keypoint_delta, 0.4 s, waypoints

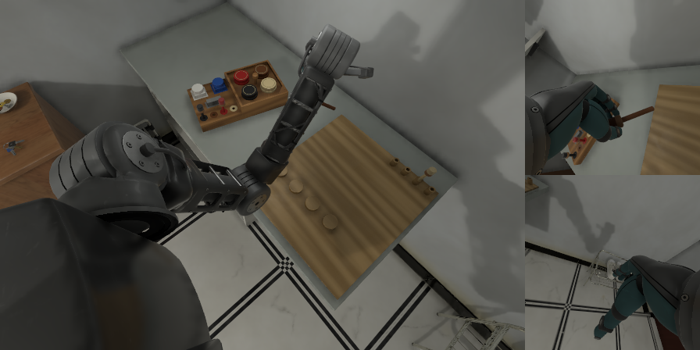R 342 573 -440, 0 100 0, 95 0 31, 96, tips 15 -12 123, 21 106 124, 4 106 125, -13 107 122. L 137 489 483, -7 100 -6, -5 -6 -100, 19, tips 15 -27 125, 24 -60 126, 6 -61 125, -10 -43 55. Base. Head 72 64. Camera 1501, 0 90 44, 100 0 0

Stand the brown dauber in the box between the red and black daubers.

R499500500t500500500i500500500m500500500r500500500 L442526582402467501400470470t502490498i499508498m500503499r500501500 B500500500 E499500
